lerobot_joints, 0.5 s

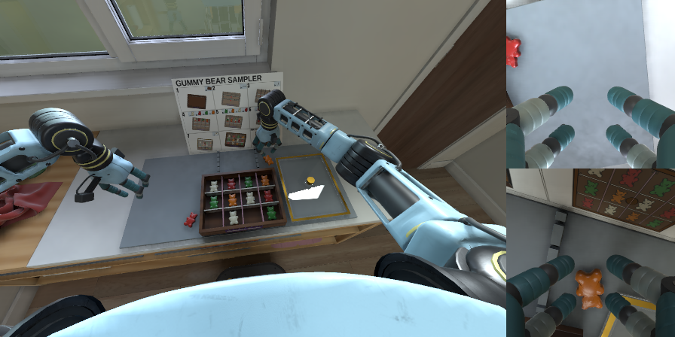R joints 62 16 -63 61 57 -90 111, 580 -115 56, 4 1 -100, 30 -95 0, 25, tips 19 -20 131, 19 21 131, -19 21 131, -19 -21 131. L joints 77 79 -79 124 -93 90 123, 387 307 158, 0 0 -100, 21 98 0, 27, tips 19 21 131, 19 -22 131, -19 -22 131, -19 22 131. Torso joints 705. Base. Camera 125 -7 593, 56 -7 -83, -11 -99 0
{"right_j1.pos": 62.3, "right_j2.pos": 15.9, "right_j3.pos": -62.6, "right_j4.pos": 61.3, "right_j5.pos": 56.7, "right_j6.pos": -90.5, "right_j7.pos": 110.9, "right_grip.pos": 22, "right_thumb_x.pos": 18.6, "right_thumb_y.pos": -20.4, "right_thumb_z.pos": 130.8, "right_index_x.pos": 18.6, "right_index_y.pos": 20.5, "right_index_z.pos": 131.1, "right_middle_x.pos": -18.6, "right_middle_y.pos": 20.6, "right_middle_z.pos": 131.3, "right_ring_x.pos": -18.6, "right_ring_y.pos": -20.6, "right_ring_z.pos": 131.0, "left_j1.pos": 77.4, "left_j2.pos": 79.1, "left_j3.pos": -79.3, "left_j4.pos": 124.2, "left_j5.pos": -93.1, "left_j6.pos": 90.0, "left_j7.pos": 122.6, "left_grip.pos": 24, "left_thumb_x.pos": 18.7, "left_thumb_y.pos": 21.1, "left_thumb_z.pos": 130.9, "left_index_x.pos": 18.6, "left_index_y.pos": -21.9, "left_index_z.pos": 131.4, "left_middle_x.pos": -18.6, "left_middle_y.pos": -21.8, "left_middle_z.pos": 130.9, "left_ring_x.pos": -18.6, "left_ring_y.pos": 21.7, "left_ring_z.pos": 131.1, "t1.pos": 705.1, "forward.pos": 0.0, "left.pos": 0.0, "turn_left.pos": 0.0}

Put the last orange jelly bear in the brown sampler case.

{"right_j1.pos": 60.7, "right_j2.pos": 15.4, "right_j3.pos": -62.8, "right_j4.pos": 59.9, "right_j5.pos": 56.0, "right_j6.pos": -88.2, "right_j7.pos": 111.2, "right_grip.pos": 22, "right_thumb_x.pos": 18.6, "right_thumb_y.pos": -19.8, "right_thumb_z.pos": 130.8, "right_index_x.pos": 18.6, "right_index_y.pos": 20.1, "right_index_z.pos": 131.0, "right_middle_x.pos": -18.6, "right_middle_y.pos": 19.9, "right_middle_z.pos": 131.2, "right_ring_x.pos": -18.6, "right_ring_y.pos": -20.4, "right_ring_z.pos": 131.0, "left_j1.pos": 77.4, "left_j2.pos": 79.0, "left_j3.pos": -79.2, "left_j4.pos": 124.2, "left_j5.pos": -93.1, "left_j6.pos": 90.0, "left_j7.pos": 122.7, "left_grip.pos": 24, "left_thumb_x.pos": 18.7, "left_thumb_y.pos": 21.8, "left_thumb_z.pos": 131.5, "left_index_x.pos": 18.6, "left_index_y.pos": -21.5, "left_index_z.pos": 131.3, "left_middle_x.pos": -18.6, "left_middle_y.pos": -22.0, "left_middle_z.pos": 130.9, "left_ring_x.pos": -18.6, "left_ring_y.pos": 21.4, "left_ring_z.pos": 131.0, "t1.pos": 705.1, "forward.pos": 0.0, "left.pos": 0.1, "turn_left.pos": 0.0}
